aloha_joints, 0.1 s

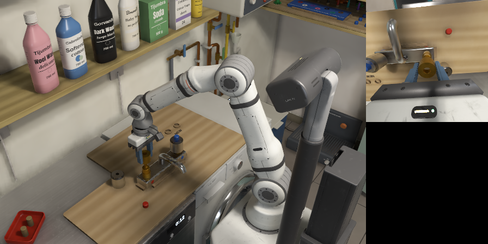R joints -17 18 110 0 52 -164, 510 137 149, -1 0 -100, -2 100 0, 41. Torso joints 480. Base. Camera -306 886 1147, 51 -61 -61, -77 -64 0
[-0.297, 0.309, 1.925, -0.002, 0.916, -2.860, 0.38, 0.480, 0.000, 0.000, 0.000]

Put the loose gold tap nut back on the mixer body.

[-0.297, 0.332, 1.947, -0.003, 0.870, -2.867, 0.29, 0.481, 0.000, 0.000, 0.000]
